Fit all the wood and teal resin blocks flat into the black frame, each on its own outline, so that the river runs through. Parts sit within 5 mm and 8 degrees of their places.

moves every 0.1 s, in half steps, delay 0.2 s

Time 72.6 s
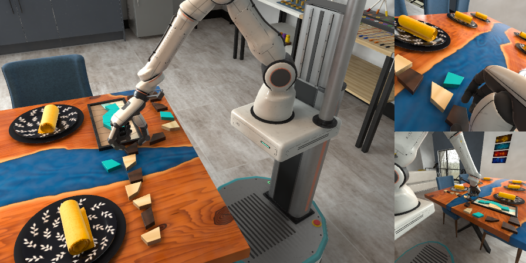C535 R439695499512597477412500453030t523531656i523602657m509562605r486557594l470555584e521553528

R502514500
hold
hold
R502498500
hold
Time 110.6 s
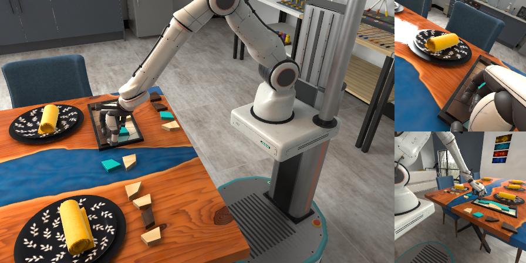C535 R415691504481597487444500583025t524534655i524599657m509562605r486558593l469556585e520555507

R560498390504456491500
R562498389506454491500
R562498391506454493500
R562498389504452493500
R560498388503452495500
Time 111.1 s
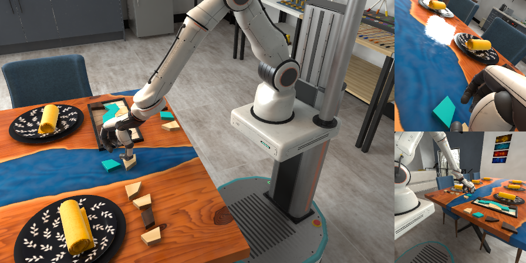C535 R431691476492599488416500554025t524534655i524599657m509562605r486558594l470556585e529551500

R560498388505452495500
R560500388507452495500
R560500388505452497500
R563500385504450499500
R562500387506452499500
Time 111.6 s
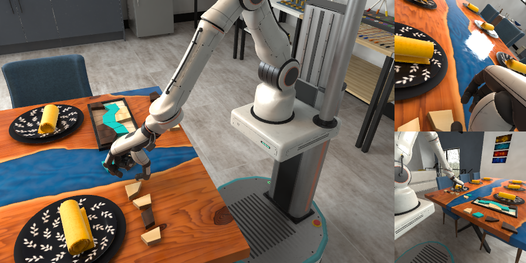C535 R448691445501600493401501512025t524534655i524599657m509562605r486558594l470556585e536549493

R560502390506454499500
R552506405504460501500
R541510425502468500500
R526514450500478500500
R514514472498488498500
